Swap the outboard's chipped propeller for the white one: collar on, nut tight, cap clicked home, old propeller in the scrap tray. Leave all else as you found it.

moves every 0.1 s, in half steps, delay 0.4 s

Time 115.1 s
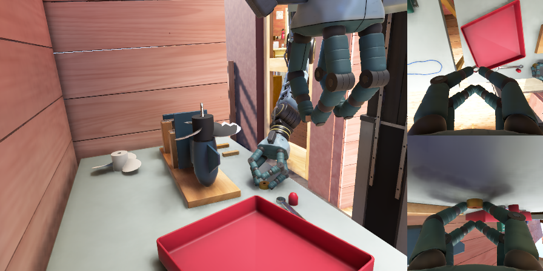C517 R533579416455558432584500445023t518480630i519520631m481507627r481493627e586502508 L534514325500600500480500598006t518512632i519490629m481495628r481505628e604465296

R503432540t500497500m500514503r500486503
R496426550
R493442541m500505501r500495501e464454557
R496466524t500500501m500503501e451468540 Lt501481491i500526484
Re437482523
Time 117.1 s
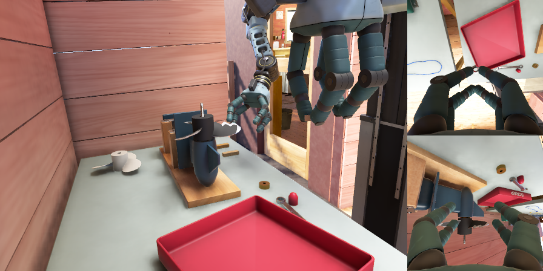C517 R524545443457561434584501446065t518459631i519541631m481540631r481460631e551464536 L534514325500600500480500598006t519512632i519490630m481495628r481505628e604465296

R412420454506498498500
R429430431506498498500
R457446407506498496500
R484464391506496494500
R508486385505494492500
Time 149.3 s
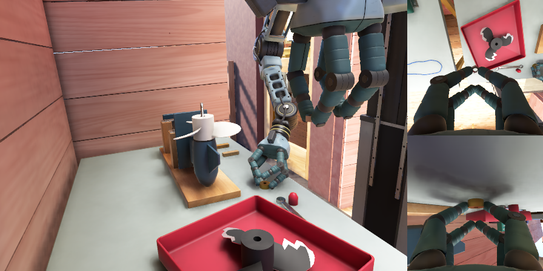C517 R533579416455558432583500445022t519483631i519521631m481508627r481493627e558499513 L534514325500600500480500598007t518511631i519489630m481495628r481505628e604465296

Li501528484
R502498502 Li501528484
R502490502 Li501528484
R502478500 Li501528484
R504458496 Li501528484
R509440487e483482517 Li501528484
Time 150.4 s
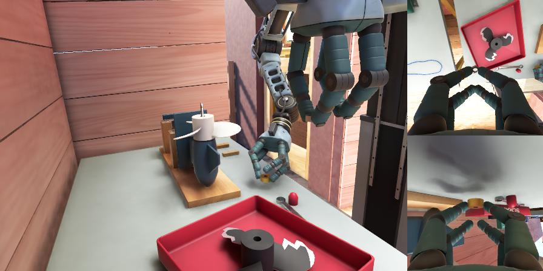C517 R534572415455558432583500445022t519482631i519521631m481512629r481489629e556497515 L534514325500600500480500598006t518511631i519489630m481495628r481505628e604465296

R502380444498496500500t500511496i500482494m500495498r500505498
R479378459
R456382473498496500500
R431390491
R412402504500496502500
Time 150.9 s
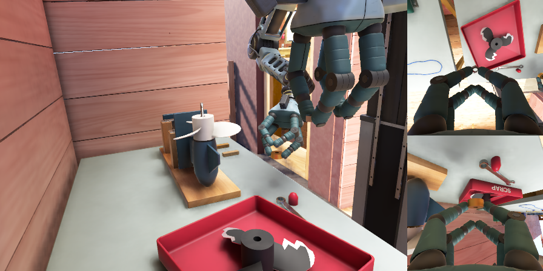C517 R538551404456558432584500446022t519482631i519520631m481507627r481493627e553496514 L534514325500600500480500598006t518511631i519489630m481495628r481505628e604465296

R399414515
R389424524498496500500
R388432536
R387438548498498500500
R394446556
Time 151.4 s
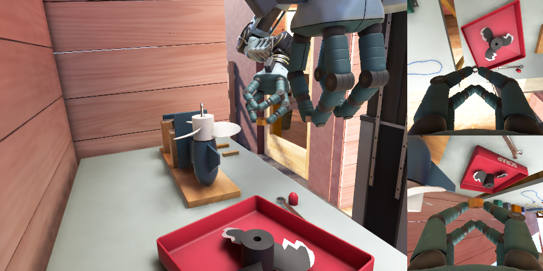C517 R527529400457558431585500448021t519483631i519520632m481507627r481494627e543492513 L534514325500600500480500598006t518511631i519489630m481495628r481505628e604465296

R404456559
R423476550
R447496538500500500500
R470510522
R485514511
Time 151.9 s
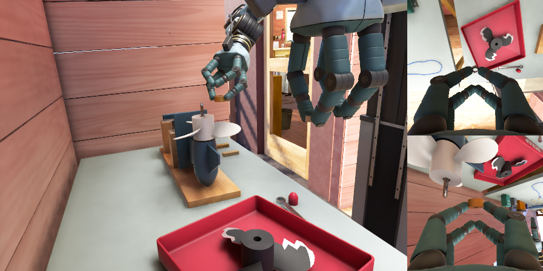C517 R505516408459558429586499449021t519483631i519520632m481507627r481494627e534476521 L534514325500600500480500598006t518511631i519489630m481495628r481505628e604465296

R496512504
hold
hold
hold
hold
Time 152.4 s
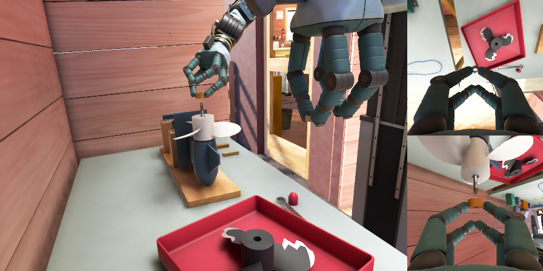C517 R495516414459558429586499450021t519483631i519520632m481507627r481494627e534468526 L534514325500600500480500598006t518511631i519489630m481495628r481505628e604465296

hold
R502500498
R502502498
R502506500
R502510500
R502512502
R502514502
R502514502
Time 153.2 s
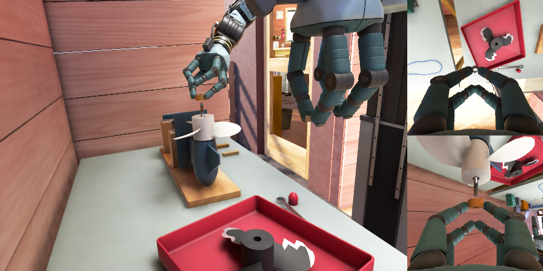C517 R495517414459558429586499449021t519483631i519520632m481507627r481494627e534469526 L534514325500600500480500598006t518511631i519489630m481495628r481505628e604465295

R502514502
R502514502
R502514500
R502514500
R502514500
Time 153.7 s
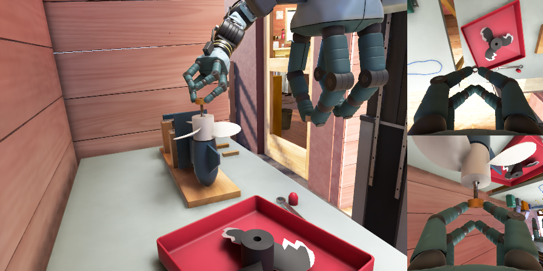C517 R495519414459558429586499449021t519483631i519520632m481507627r481494627e534470525 L534514325500600500480500598006t518511631i519489630m481495628r481505628e604465295

R502514500
R502514500
R502514500
R502514500
R500514500
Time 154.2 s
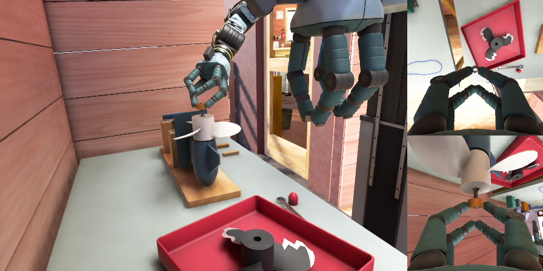C517 R495522414459558429586499449021t519483631i519520632m481507627r481494627e535471525 L534514325500600500480500598006t518511631i519489630m481495628r481505628e604465296

R500514502
R502516500
R502512500
R502508500
R502498502
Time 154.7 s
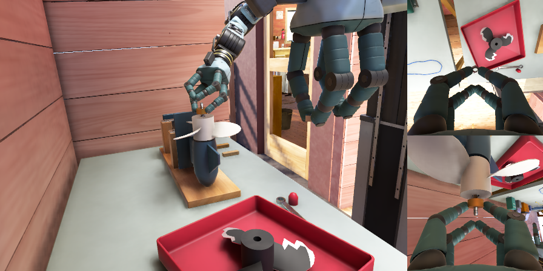C517 R495525414459558429586499449021t519483631i519520632m481507627r481494627e535473524 L534514325500600500480500598006t518511631i519489630m481495628r481505628e604465296

hold
hold
hold
hold
hold
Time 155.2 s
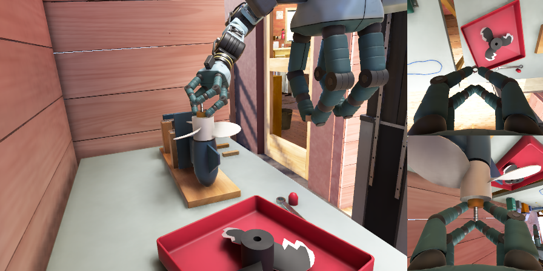C517 R495527414459558429586499449021t519483631i519520632m481507627r481494627e535474524 L534514325500600500480500598006t518511631i519489630m481495628r481505628e604465296

Rt500509497i500482493
R502500504t500504499i500491497m500499499r500501499
R504500506t500499500i500501500m500501500r500499500
Rt500498500i500503500m500502500r500498500
R504498504t500496500i500504500m500504501r500496501
R504492506t500490500i500510500m500515502r500485502
R507484510m500516503r500483503 Lt501482491i499528483
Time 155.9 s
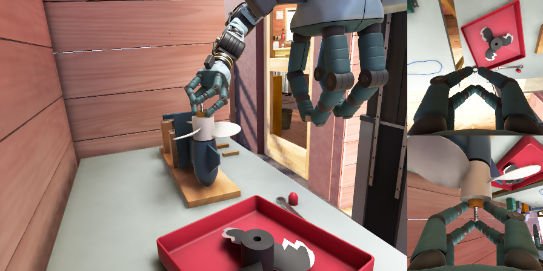C517 R495527414459558429586499449022t519482631i519520632m481507627r481493627e535473524 L534514325500600500480500598006t518511631i519489630m481495628r481505628e604465295

R511468517t500495499i500503499m500514502r500485502 Li499528483
R514454521t500499500m500509502 Li499528484
R513440517500498502500r500495501 Li499528484
R510430503i500499500 Li499528484
R504418478500496500500m500502500 Li499528484
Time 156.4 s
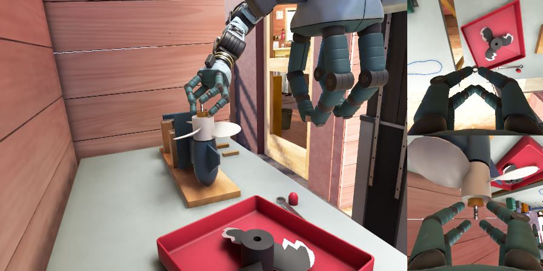C517 R496526415459558429586499449040t519473631i519529632m481518629r481482629e536472525 L534514325500600500480500598006t518511631i519489630m481495628r481505628e604465295

R500412450502494500500t500495500i500505500m500506500r500494500
R506410423502492498500i500505500m500506500r500494500
R518418410504490498500
R540444409504486498500
R558476418504484500500 L502498502
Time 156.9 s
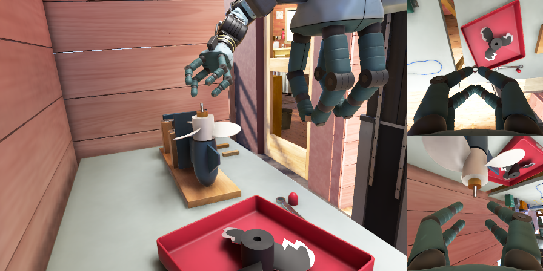C517 R498514417459558429587500450040t519472631i519528631m481527631r481473631e536466528 L534514325500600500480500598006t519511631i519489630m481495628r481505628e604465296

R576522438504484500500 L499500516
R584560464504486500500 L492500533
R587586490504488498500 L481502564
R589600510502490498500 L469502593
R592602523502492498500 L460502615
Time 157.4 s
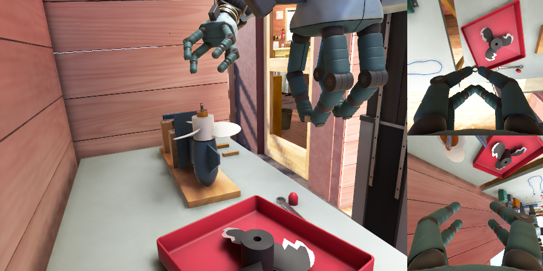C517 R502501400465560428590500456050t519467631i519533631m481532631r481467631e525471516 L534514325500600500480500598006t519511631i519489630m481495628r481505628e604465296

R597600533 L457502629
R599596539502494500500 L456502634
R599594541502494500500 L454502636e392534566
R587600538502494500500 L454504636e393516568
R571608535502494498500 L454504636e397510574
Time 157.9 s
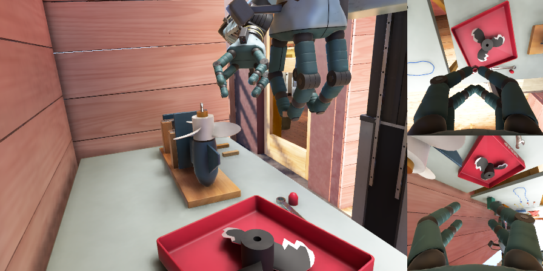C517 R519517396471562427593500464050t519467631i519533631m481533631r481467631e529481513 L530515337500600500479500598006t519511631i519489630m481495628r481505628e594472300

R542618529502494498500 L456504634e404512583
R518624523 L456504634e410512593
R493624519502496500500 L456504634
R481620513504496500500 L456504636
R477596510504496500500 L456504636
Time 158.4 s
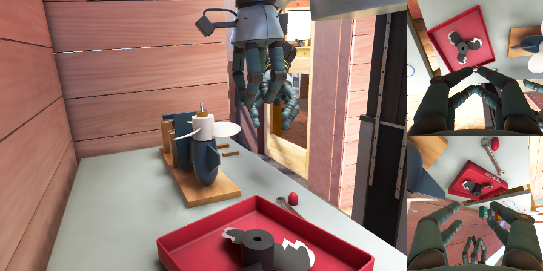C517 R537537403474563427594501467050t519467631i519533631m481533631r481467631e542487518 L520516365501600500480500598006t519511631i519489630m481495628r481505628e573480313

R480570507 L456504634
R488540505 L457506629
L461508621
L469514598e470482588
R502502500500500500500 L477520572e481484564
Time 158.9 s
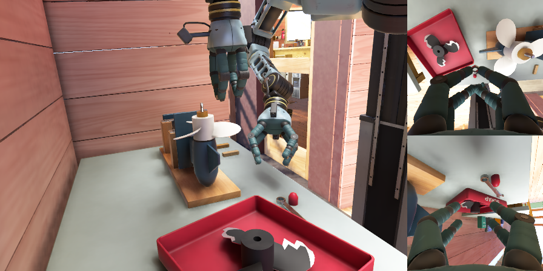C517 R536561407477564427595500470050t519467631i519533631m481533631r481467631e547492516 L511517392501600499480501598006t519511631i519489630m481495628r481505628e556481334

L487520541
L495518516
L500512504
hold
hold
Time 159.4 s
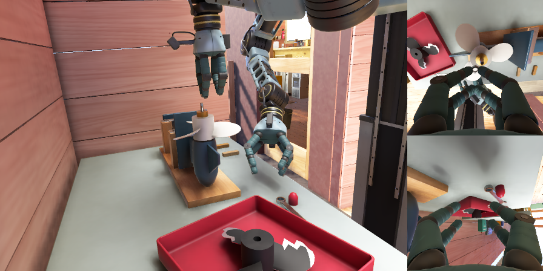C517 R534566408477564427596500471050t519467631i519533631m481533631r481467631e547494514 L503519415501600499480501598006t519511631i519489630m481495628r481505628e548478355

hold
hold
hold
hold
L502498496
